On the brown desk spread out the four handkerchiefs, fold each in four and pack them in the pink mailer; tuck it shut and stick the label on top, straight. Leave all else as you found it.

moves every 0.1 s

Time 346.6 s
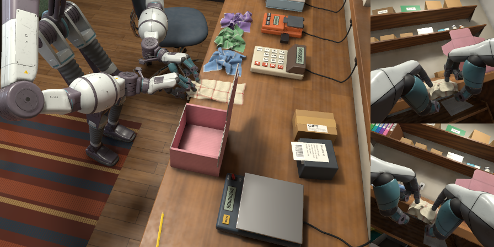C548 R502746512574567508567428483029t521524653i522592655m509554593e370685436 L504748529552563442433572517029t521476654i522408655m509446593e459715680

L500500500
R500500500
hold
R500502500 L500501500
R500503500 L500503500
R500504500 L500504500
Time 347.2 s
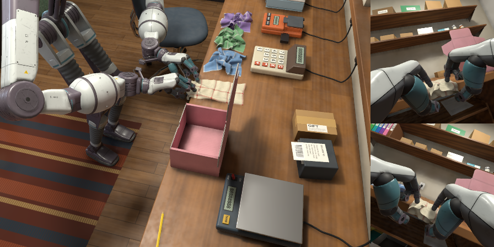C548 R502747512574567508567428482029t521524653i522592655m509554593e370685436 L504749529552563442433572517029t521476654i522408655m509446593e459716680

R500504500 L500504500
R500504500 L500504500
R500504500 L500504500
R500504499 L500504500
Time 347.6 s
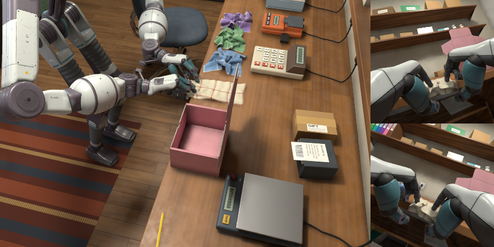C548 R502749512574567508567428483029t521524653i522592655m509554593e370686437 L504750529552563442433572517029t521476654i522408655m509446593e459716679

R500503499 L500504500
R500500500 L500500500
hold
hold
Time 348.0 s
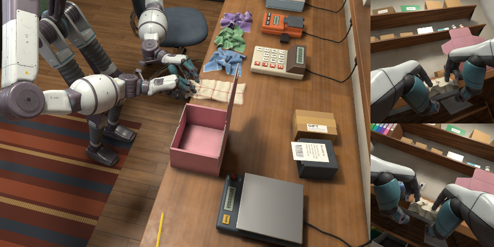C548 R501749512574567508567428483029t521524653i522593655m509554593e369686437 L504750529552563442433572517029t521476654i522407655m509446593e459716679

Ri499498500
hold
Li499501500
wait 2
R503500499 L503500499
R506500498 L506500498
